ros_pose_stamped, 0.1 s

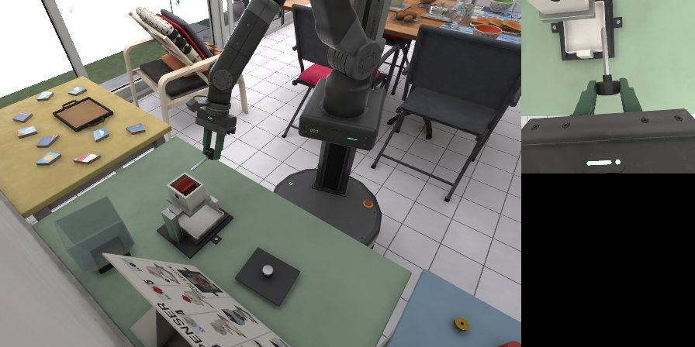R 443 -313 140, 39 -6 -92, -27 -96 -5, 32. Camera 1022 73 724, -66 -27 -70, -36 93 -1
pose: {position: {x: 0.4427, y: -0.3126, z: 0.1401}, orientation: {x: 0.970, y: -0.138, z: 0.202, w: 0.003}}
gripper: {position: 0.0325}

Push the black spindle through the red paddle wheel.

pose: {position: {x: 0.4582, y: -0.2728, z: 0.1524}, orientation: {x: 0.964, y: -0.155, z: 0.214, w: 0.002}}
gripper: {position: 0.0229}
